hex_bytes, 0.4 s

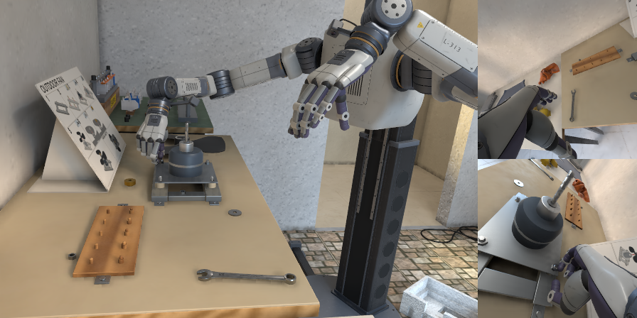R -211 383 1117, 0 100 4, -9 4 -100, 8, tips 18 31 106, 17 65 108, 7 44 74, -10 41 66, -21 39 60. L 156 156 707, 0 100 0, 86 0 52, 96, tips 15 12 123, 21 -106 124, 4 -106 125, -13 -107 122, -28 -104 102. Base. Camera 414, 2 31 95, 100 -6 0

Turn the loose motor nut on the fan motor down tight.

8589337FB5E180D7EDEA88008008008067F17FB800800800800800800800800800800800800800800800000800800800800800800800800800800800800800800800800800800
